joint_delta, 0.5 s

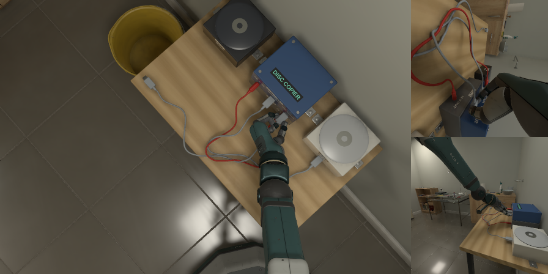R joints 106 42 101 -22 -68, -147 -654 94, -69 -40 -60, 53 -85 -5, 4, tips 17 34 124, 16 60 125, 6 45 63. Torso joints 587. Base. Camera 76 -536 1373, -3 -9 -100, -97 22 1

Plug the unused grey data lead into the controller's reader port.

R504508489503481496t500528488i505471486m500499501 B500500500
